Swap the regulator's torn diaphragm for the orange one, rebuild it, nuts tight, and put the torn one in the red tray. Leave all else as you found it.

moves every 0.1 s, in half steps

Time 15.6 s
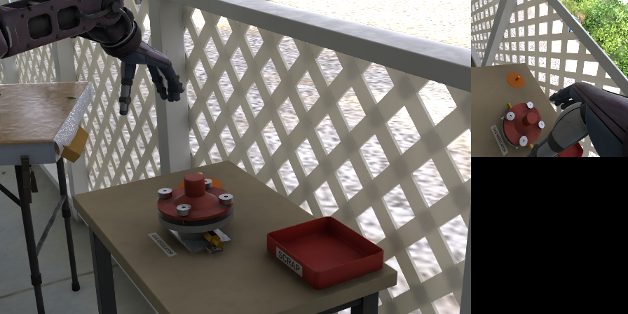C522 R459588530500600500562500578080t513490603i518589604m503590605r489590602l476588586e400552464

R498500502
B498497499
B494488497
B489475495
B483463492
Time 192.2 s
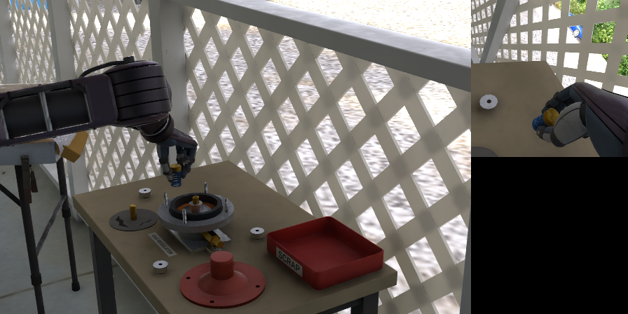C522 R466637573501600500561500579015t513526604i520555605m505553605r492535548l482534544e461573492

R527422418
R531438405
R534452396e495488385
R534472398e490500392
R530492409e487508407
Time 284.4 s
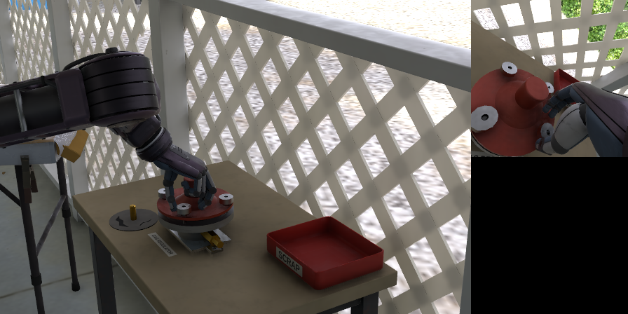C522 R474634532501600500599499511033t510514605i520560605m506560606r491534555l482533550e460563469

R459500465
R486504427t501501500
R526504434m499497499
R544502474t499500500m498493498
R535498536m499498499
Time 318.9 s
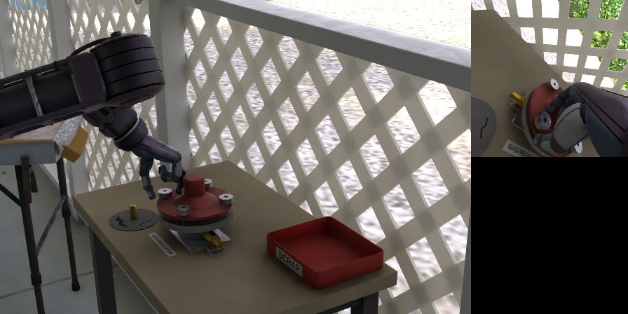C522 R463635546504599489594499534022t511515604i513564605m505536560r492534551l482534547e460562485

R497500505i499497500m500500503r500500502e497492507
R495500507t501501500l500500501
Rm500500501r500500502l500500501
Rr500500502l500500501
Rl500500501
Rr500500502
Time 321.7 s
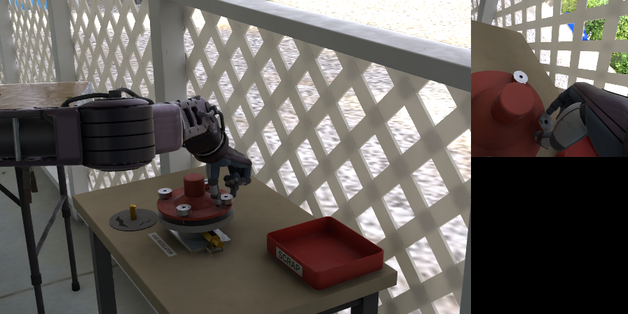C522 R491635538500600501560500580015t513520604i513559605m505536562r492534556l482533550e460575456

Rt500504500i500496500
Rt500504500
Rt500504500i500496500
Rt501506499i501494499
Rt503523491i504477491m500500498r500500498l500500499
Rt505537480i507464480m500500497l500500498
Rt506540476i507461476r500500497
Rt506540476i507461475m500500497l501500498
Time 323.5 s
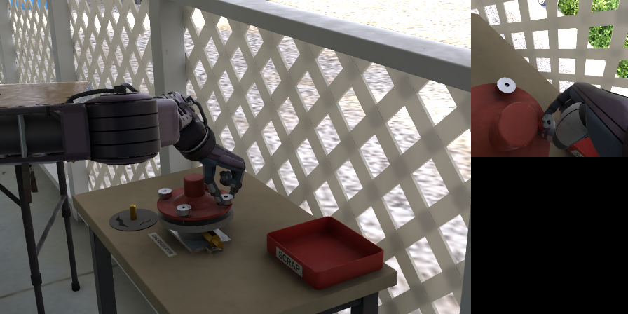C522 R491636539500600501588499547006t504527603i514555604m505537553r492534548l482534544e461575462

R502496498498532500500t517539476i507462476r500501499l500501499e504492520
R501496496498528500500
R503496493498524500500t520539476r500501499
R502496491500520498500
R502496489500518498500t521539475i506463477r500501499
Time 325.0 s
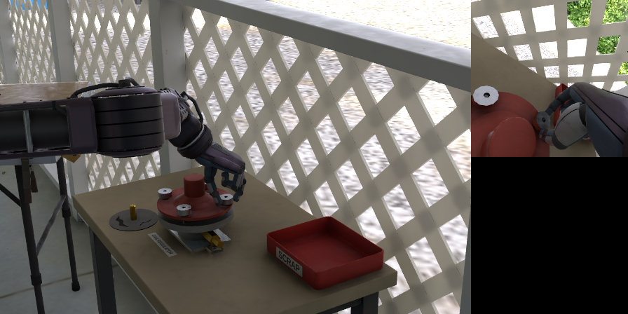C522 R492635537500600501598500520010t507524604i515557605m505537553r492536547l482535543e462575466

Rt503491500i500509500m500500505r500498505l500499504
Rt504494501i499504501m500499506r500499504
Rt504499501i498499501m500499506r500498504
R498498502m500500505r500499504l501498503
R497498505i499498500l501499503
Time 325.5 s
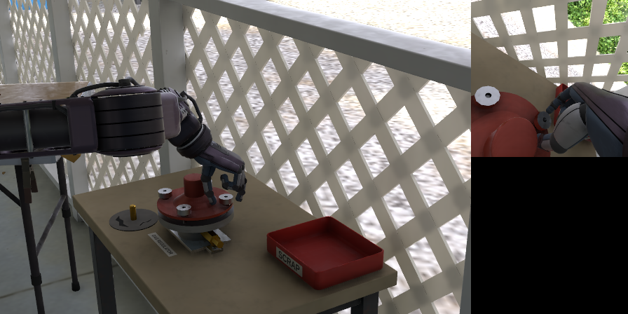C522 R491635537500600501598500520021t511516604i513563606m505536560r492534552l482533547e462574466

R495500507t501501500r500501503
R497500505r500500502
Rr500500501l500500501
hold
hold
R498482500
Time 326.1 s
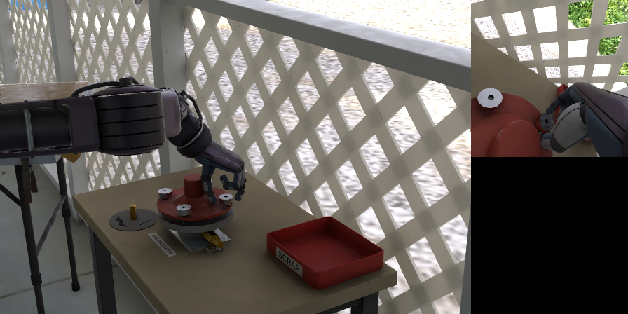C522 R491635538500600501598500520020t512517604i513562605m506537562r492534555l482532550e462574467

R498466500500498500500e497484492
R496460501498486498500e495484485
R494464503497472496500e494486479
R493470505497462496500
R494472509499460496500
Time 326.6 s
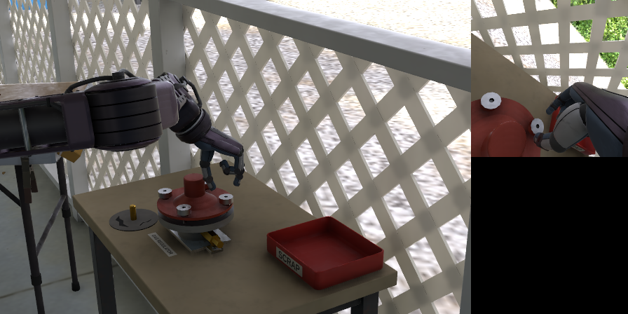C522 R491628539502600500594499535020t512517604i513562605m506537562r492534555l482532550e461571464

R492474512497458496500
R490474514497458496500
R487478519497458496500
R488480521499460496500
R486484521499460496500
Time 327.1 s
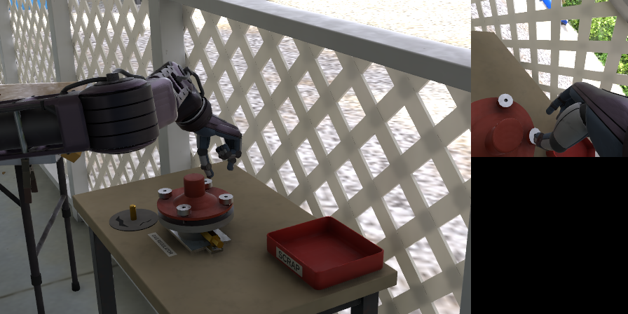C522 R489623542505600499576497564020t512517604i513562605m506537562r492534555l482532550e460571461

R486486523498460498500
R484490523498460498500e499490504
R484492525498460498500
R484496525499458496500
R482498526499458496500
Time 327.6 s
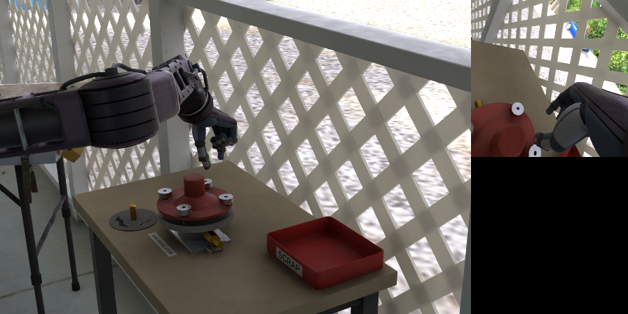C522 R486620548507600499551497586020t512517604i513562605m506537562r492534555l482532550e460569462

R484502525499460496500
R484506525497460496500
R486510523497460496500
R486514521497458496500
R487516519497458496500
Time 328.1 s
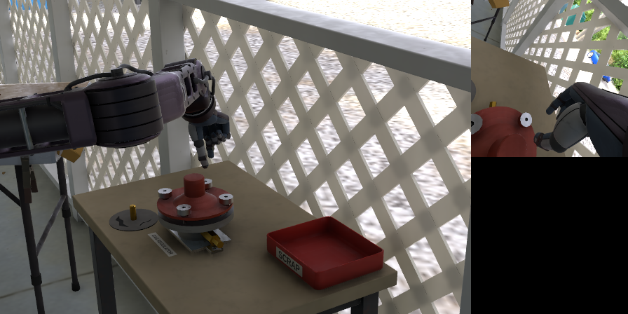C522 R483622554510599500519498598020t512517604i513562605m506537562r492534555l482532550e461571466

R489520516497458496500
R490522512499460496500
R492526510499460496500
R495530505498466498500e503514514
R496536503498474498500
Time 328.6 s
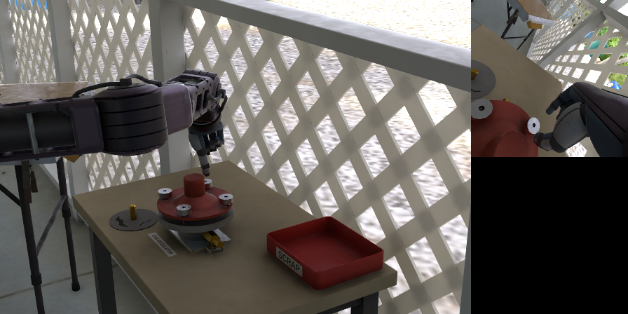C522 R481628556512599503486499599020t512517604i513562605m506537562r492534555l482532550e462575470

R498538500500486498500
R498538498
R498524498
hold
hold
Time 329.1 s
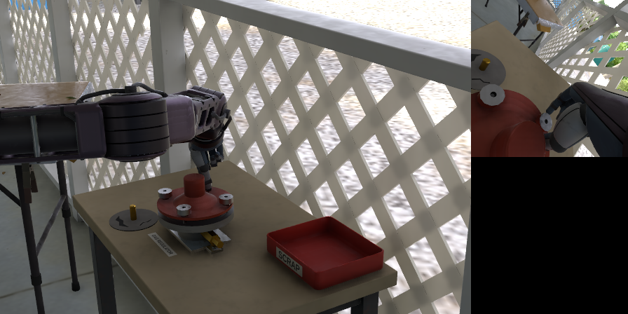C522 R481635556512599503480499598020t512517604i513562605m506537562r492534555l482532550e463578471

hold
R498500500500498500500t501504500i500494500
R498500500500496500500
Rt501504500i500494500
Rt500504500i500494500
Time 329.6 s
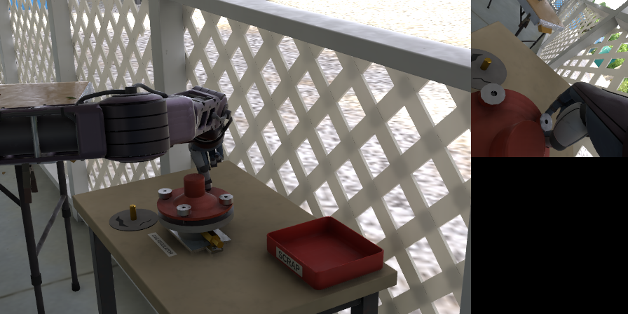C522 R481635557512599503478499598014t513520604i513557606m506537562r492534555l482532550e463579471

Ri500499499
Rt500504500i500500499
Rt500507498i501489497
Rt502523492i504472490m500500498r500501498l500501499
Rt504536481i508460477m500500497r500500497l501500498
Rt505540477i509458472
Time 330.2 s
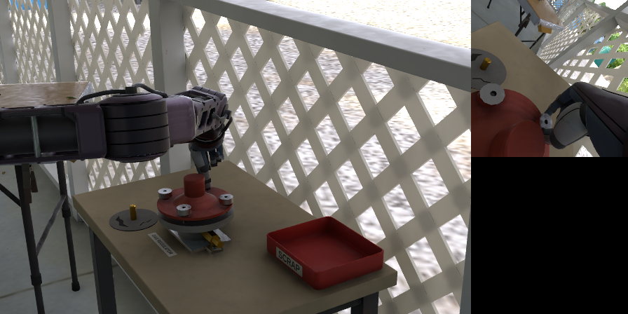C522 R481635557512599503478499598009t513524604i514554606m506537560r492534554l482533549e463579472

Rm500500497r500500498l501500498
R496498499500508500500r500500498l500500498
R494498501498522500500i510458472m500500497r500500498l500500498
R494498501498534500500r500500498l500500498
R494498501500540500500
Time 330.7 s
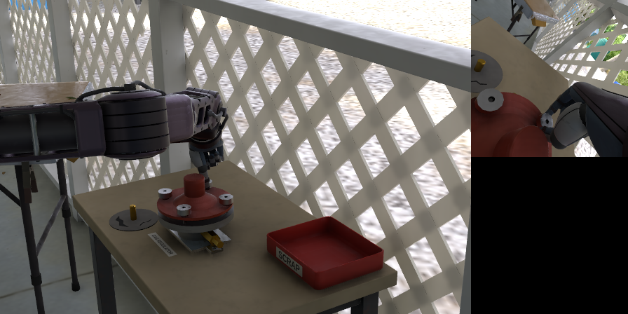C522 R481636556512599501490500600008t511525604i513555605m506537556r492534551l483533546e463577471

R494498501500542500500t508538478m500500498r500500498l500500498
R494498503500542500500
R496498503500540500500e499482506
R498496502502538500500t513538477m500500498r499501499l500501499
R500496502500534500500
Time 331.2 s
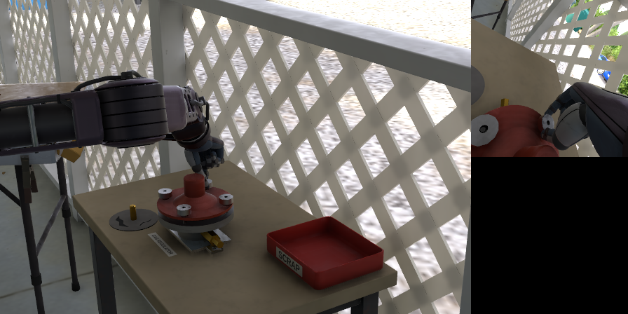C522 R481636557512599498523499597007t505526603i514554605m506537554r492534549l482533544e462573471

R502496500500530500500
R504496499500526498500t517539477i509459474m500501499r500501499l500501499
R504496497500522498500
R506496497498520500500t518539476i508460474r500501499
R507496495498518500500
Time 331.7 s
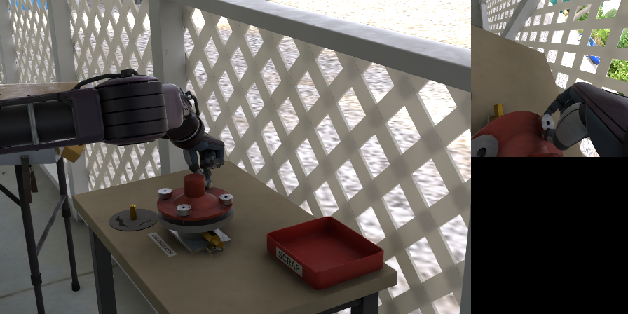C522 R481636557511599496541499591007t504526603i515553605m506538553r492535547l482534543e462573473

R507496495498514498500t519539475r500501499l500501500
R505496495500510498500
hold
Rt518540475
hold
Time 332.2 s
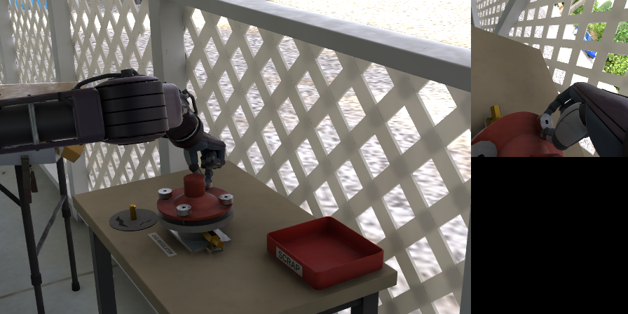C522 R481636557511599496546499589008t507525603i515554605m506538552r492536547l482535543e462573473

Rt515533484i504465481
Rt505512497i500488497
Rt499499500i500501500
Rt499497500i500503500
Rt499496499i500505499
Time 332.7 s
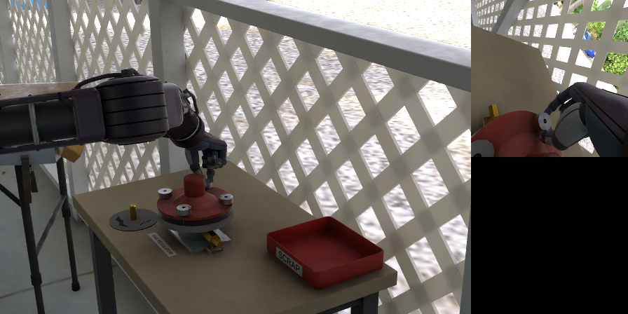C522 R482635556512599495547499588012t507523604i515557605m506538552r492536547l482535543e462573473

Rt503490500i499508500m500499504r500499503l501498502
Rt504493501i498509500m500498506l500499502
Rt505496501i498504500m500499507r500498506l500498505
Rt504498501i498498500m500500505r500499503l500499503
R494500501t504498501i499497500m500500504
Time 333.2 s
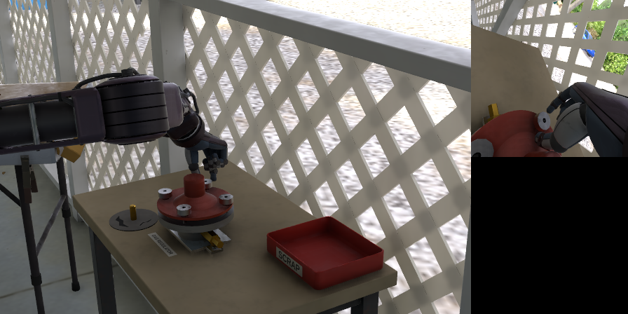C522 R482635556511599495548499588020t512518604i513563605m506537560r492534552l482533547e462573473

R492500501t504498501r500500502l501499502
Rt503497501
R494500501
Rr500500502l500500501
Rt500497500
hold
R498490500l500501501
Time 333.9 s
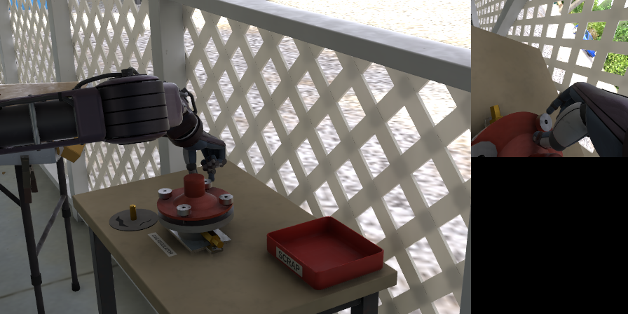C522 R481635557511599495548499588019t514517605i513562605m506536562r492534555l482532549e462573473

R498470498t499497500
R494444491500502502500t499498500e494474481
R489424474503504506500t499501500e491468461
R482426446503508508500
R474444415506508509500
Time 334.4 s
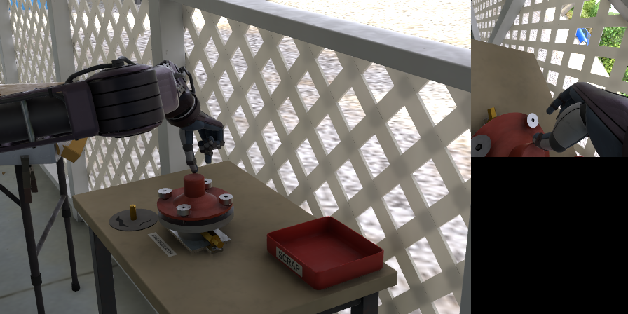C522 R480623552508600496550499587021t513516605i513562605m506536562r492534555l482533550e461568467

R468480394506510509500
R467514388506510509500
R471544408503508508500
R479564439501506508500
R488568470501504506500
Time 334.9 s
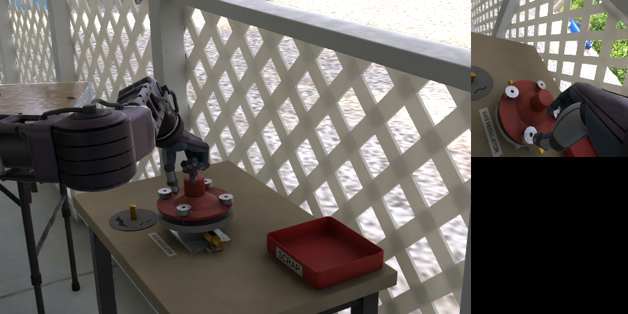C522 R473627530502600500556499583020t513516605i513562605m506536562r492534555l482533550e455577443

R496562489
R498542498
R498522500
hold
hold
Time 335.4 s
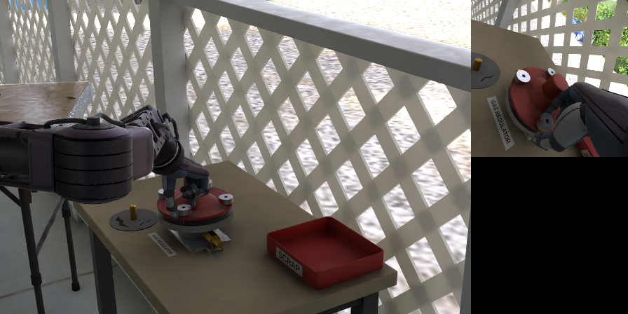C522 R473636528500600500557499582020t513516605i513562605m506536562r492534555l482533550e455579442

R498498502t500505500i500495500
hold
Rt500505500i500495500
R498498502t499505500i500495500
Rt499505500i500495500
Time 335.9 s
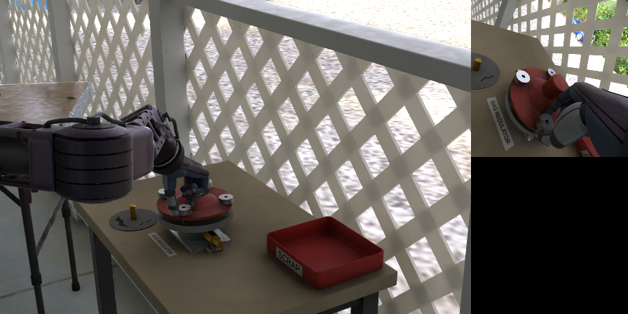C522 R473635528500600500556499583012t513522605i513557606m506536562r492534555l482533550e455579443

Rt500505500i500499500
Rt501509497i502491497
Rt503526489i505474489m500500498r500500498l500500498
Rt505539478i508462477m500500497
Rt506541476i509460475r500500497l501500498
Rt505541476m500500497l501501498
Ri509460475r500500498
Ri509460474m500500497r500500498l500500498
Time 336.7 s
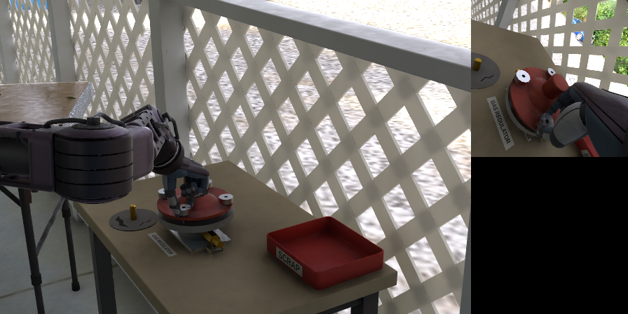C522 R473636528500600500557499582008t514525604i513555605m506536558r492534552l482534547e455579443

Rr500500498l500500498
R498498502500506500500
R498498502500520500500m500500497r500500498l500500498
R497498505500534500500
R497498505500540500500e509488525
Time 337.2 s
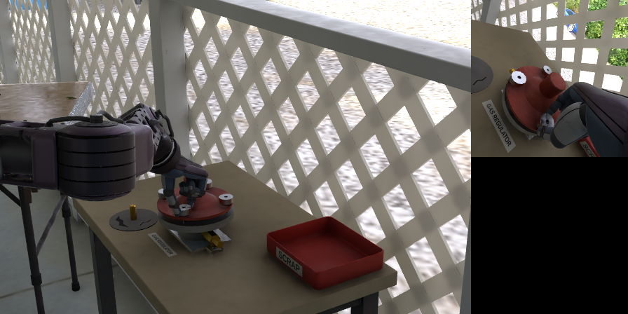C522 R473636528500600501568500573008t511525604i513555605m506536554r492534549l482534544e455579444

R497498505500542500500m500501499r500501498l500501499
R499498504500542500500
R499498504500542500500
R500498502500538500500t512540476r499501499l500501499
R500498500500534500500
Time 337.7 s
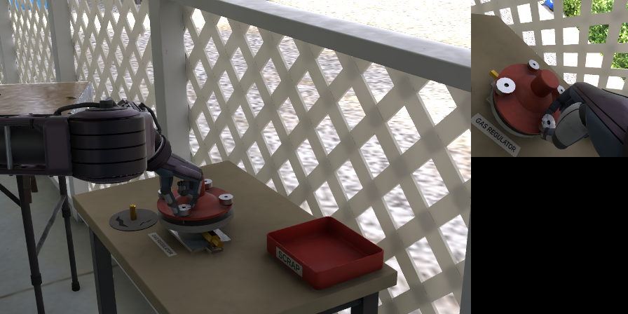C522 R472636529500600501588500547007t506526603i514554605m506537553r492535547l482535543e458577450

R502498498498530498500
R502498498498526498500t514540475i508461475r500501500
R501498496500522500500
R501498496500518500500
R501498494500516500500
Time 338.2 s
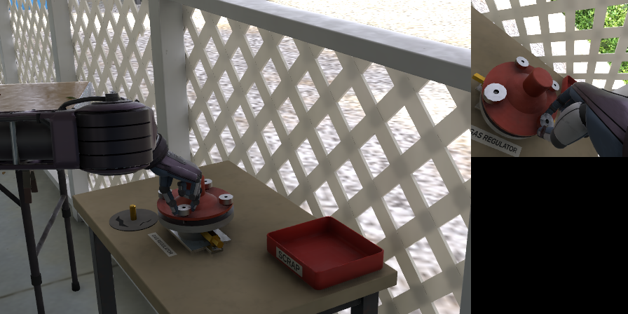C522 R473636528500600501595499530008t512526604i513555605m506537553r491536547l482536543e459576455

R501498494498514500500
hold
Rt507539476
hold
hold
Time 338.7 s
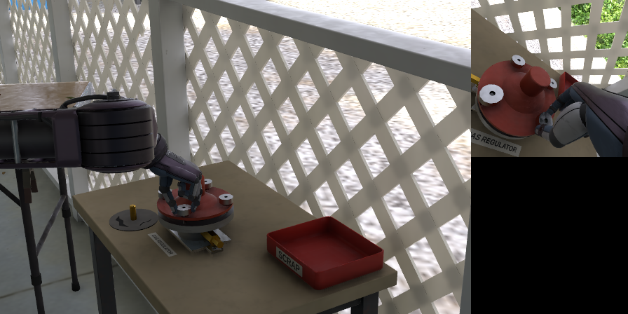C522 R473636528500600500597500526008t516526604i513555605m506537553r491536547l482536543e459576456

R498498502500516500500e504484522
R497498505500532500500e506454544
R497498507500542500500e504432564
R499498506500542500500e498432567
R498498502500542500500e495442560
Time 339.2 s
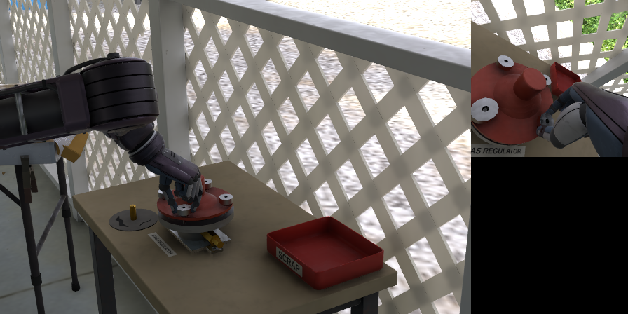C522 R473636529500600501600500499008t512526604i513555605m506537553r491536547l482536543e460566466

R500498498500538500500e493454550
R499498494500532500500e493466538
R499498492498526500500
Re497486515
hold
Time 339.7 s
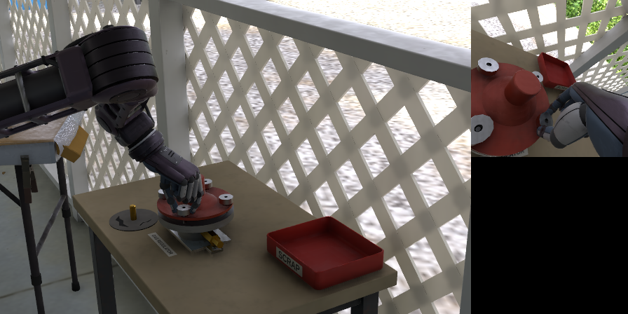C522 R473636528500600500598500479008t513526604i513555605m506537553r491536547l482536543e459558474

R499498496500502500500
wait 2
Rt504523491i503477491
Rt500501500i500500501
Rt500498500i500503500
Rt500497500i499505500
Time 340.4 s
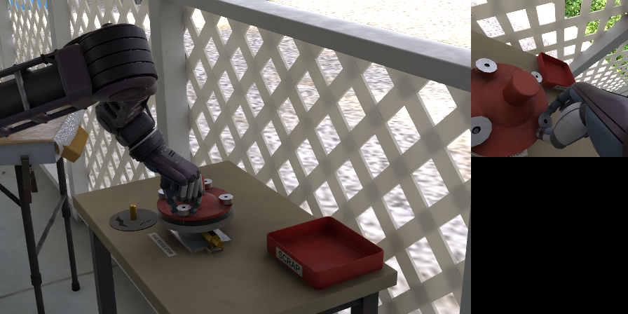C522 R473635528501600501598500478012t512523605i514556605m506537553r491536547l482536543e459558475

Rt500492499i499508499m500499502r500500501l500500501
Rt500492499i499507500m500500505r500500503l500498504
Rt500495500i499502500m500499506r500499503l500499503
Rt500499501m499500505r500498506l501498504
R496500501500490500500m499500505r500499503l500500502
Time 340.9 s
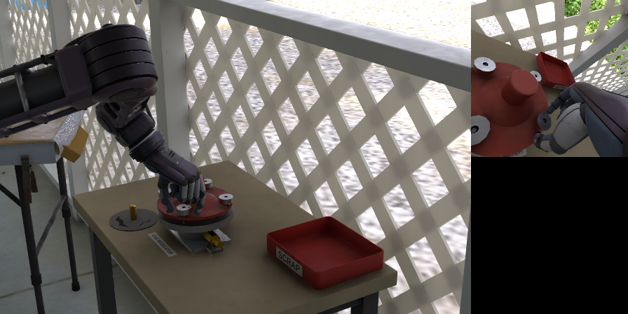C522 R473635528500600500598500478022t512515604i512563605m506536559r492535551l481534546e459558475

R496500501500476500500r500500503
R498498500500462500500t500501500r500500502l500500501
R498498500500456500500r500499502l500500501
R498498502500456500500r500500501
R496498503500456498500r500500501l501500501e500532447
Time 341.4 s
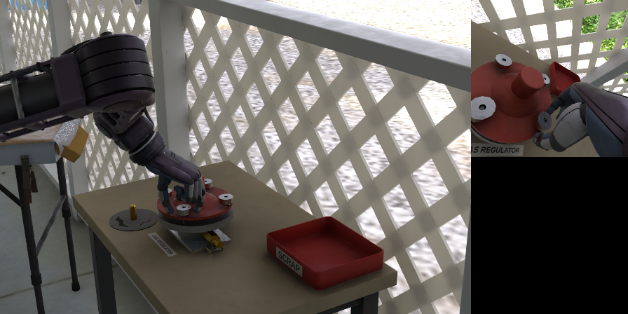C522 R473635528500600500600500506020t513516605i512562605m505537562r492534555l481534548e459559467

R496500503500456498500r500500501e501544439
R498500502500456500500e499552439
R500498502500458500500e496550444
R498498502500458500500l500499501e494550444
R498500502500456500500
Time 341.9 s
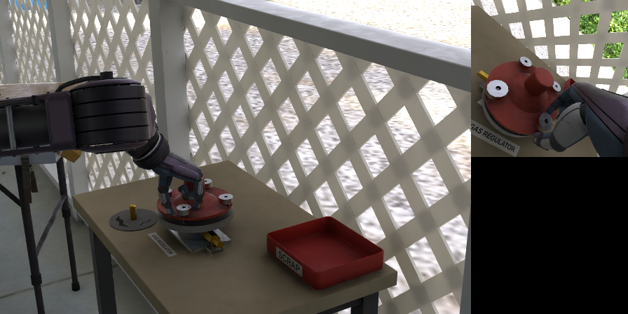C522 R473635528500600500591500541020t513516605i512562605m505537562r492534555l482533549e458570454

R498500502502456500500e489540451
R498500502502456500500e488538455
R498498500500458500500
R498498500500466498500
R498498502500480498500
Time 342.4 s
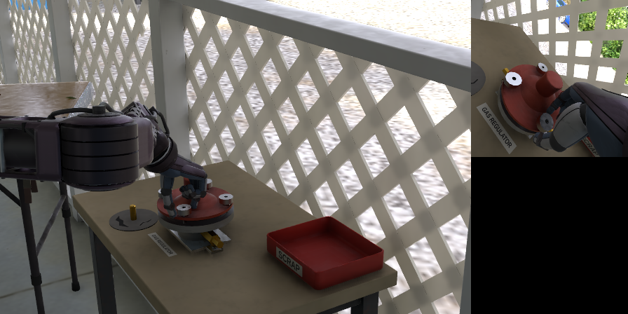C522 R473635528500600500572500569020t513516605i512562605m505537562r492534556l482533550e456577445

hold
hold
hold
Rt500505500i500496501
hold
Rt500505500i500495500
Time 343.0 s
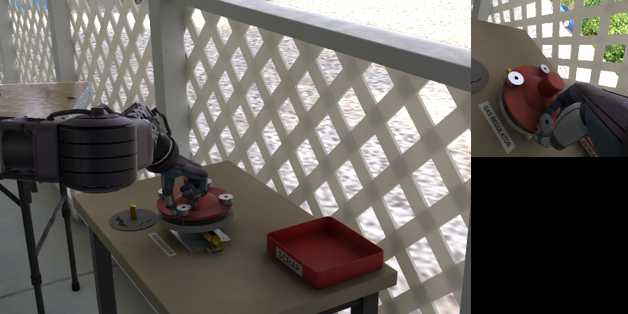C522 R473635528501600500570499572015t513520605i513559606m505537562r492534556l482533550e456577445

Rt500505500i500493500
Rt500505500i500493500
Rt500500499i500496500
Rt502516495i503483494m500500499r500500499l500500499
Rt503532485i506468483m500500497r500500497l500500498
Rt506542476i509460473l501500498
Rm500500497l501501498
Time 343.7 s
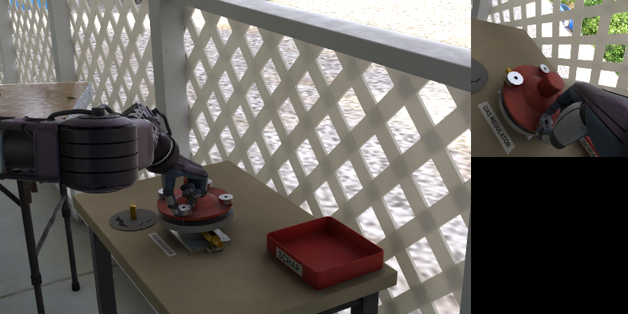C522 R473636528501600500570499572008t514524604i513554605m505537559r492534553l482533548e456577445

Rt505542476m500500497r500500498l501501498
Ri509460474r500500498
R498498502500502500500t505540476m500500497r500500498l500500498
R498498502500514500500
R497498505500528500500i509459473m500500498r500500498l500500498
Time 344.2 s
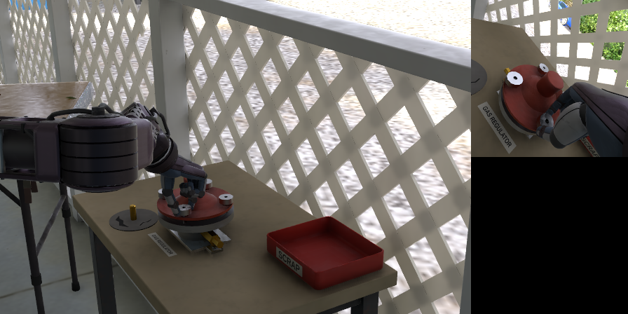C522 R473636528501600500574499568008t513526604i513555605m505537555r492534551l482533545e456577446

R497498505500540500500m500500498r500500498
R497498505500542500500
R499498504500544500500
R499498504500542500500m500501499r500501499l500501499
R500498502500538500500
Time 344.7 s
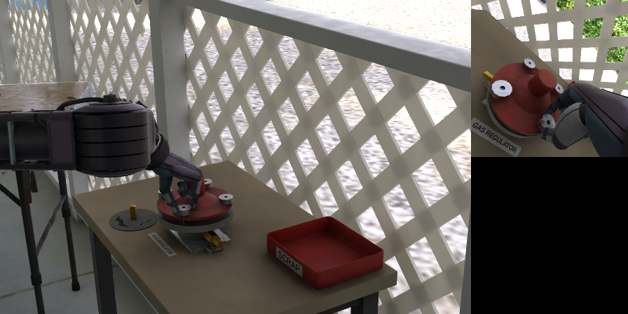C522 R472636529500600501592499539007t506526603i514555605m505537553r492534549l482534544e459576453

R500498500500534500500t514539477i508460474m500501499r500501499
R502498498500530500500
R501498496500528500500t517539476r499501499l500501499e504488522
R501498494500524500500e502480520
R501498494498520500500e501472518
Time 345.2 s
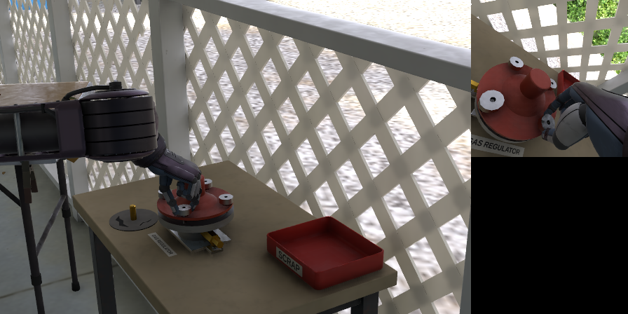C522 R473636529500600501598499518007t504526603i515554605m505538553r491535547l482535543e460574459

R501498492498518500500e500470520
R500498490498516500500t519540475r500501499e499472516
hold
R499498492498506500500
hold
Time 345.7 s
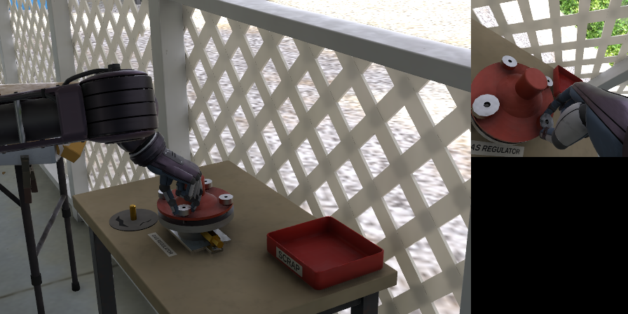C522 R473636528500600501600500510008t508526603i515554605m505538553r491536547l482535542e460569462

hold
Rt514533484i504466482
Rt505512497i500488497
Rt500499500i500501500
Rt500497500i500503500
Rt500496500i500505500
Rt502490500i499508500m500499504r500499503l500499503
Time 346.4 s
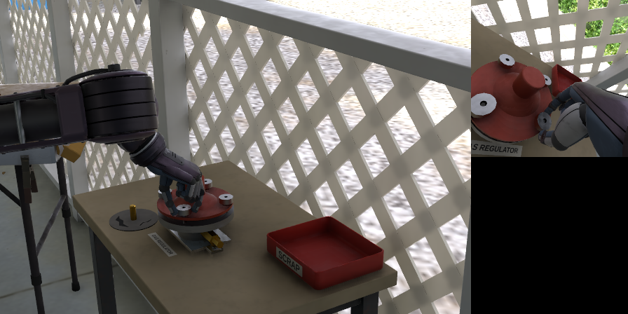C522 R473635527500600500600500509014t508522604i515559605m505538553r491536547l482535542e460569462

Rt504493500i498509500m500498506
Rt504496500i498503500m500498506r500498506l501498505
Ri499498500m500500505r500499503l500499502
R498500502i499497500m500501504l501498503
R497498507r500500502l501499502
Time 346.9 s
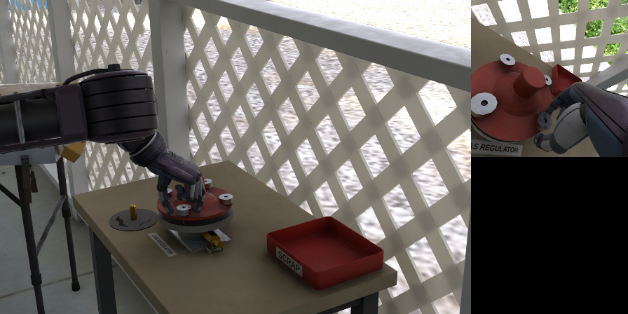C522 R473636528500600500600500509021t512516604i513562605m505537561r491534552l482533548e460569462

Rm500500502l501499502
hold
R498500500r500500502l500500501
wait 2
R498474500e495484495
R498450500e490464490
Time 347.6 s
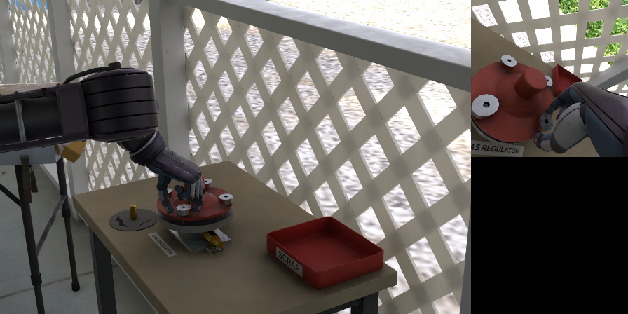C522 R473634528500600500600500509021t512516604i513562605m505536562r492534555l482532550e460568463

R498432500e486452488
R496434501e484454493
R498454500e488468492
hold
R498496500
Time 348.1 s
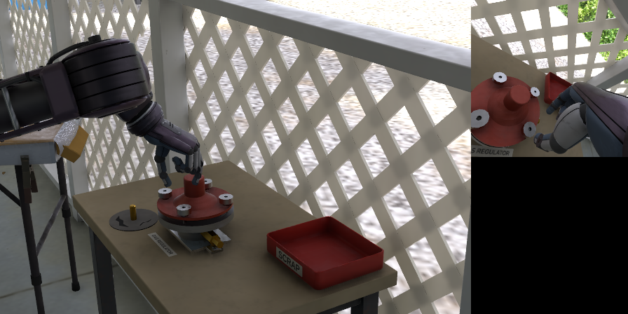C522 R473622528500600500600500509021t512516604i513562605m505536562r492534555l482532550e457559461

hold
hold
Rt501500501i500501501
Rt501494502i501508502m500501510
Rt500485502i503517501m499508527
Rt500478500i503520499m499532540
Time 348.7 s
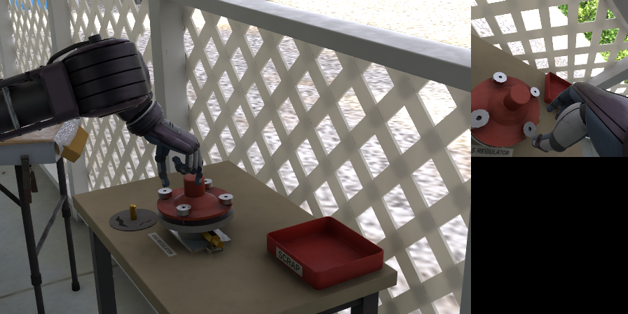C522 R473622528500600500600500509031t512510606i514571607m505537573r492534555l482532550e457559461

Rt500479497i505519497m500549532
Ri505511497m501544516
Rm501527502
hold
hold
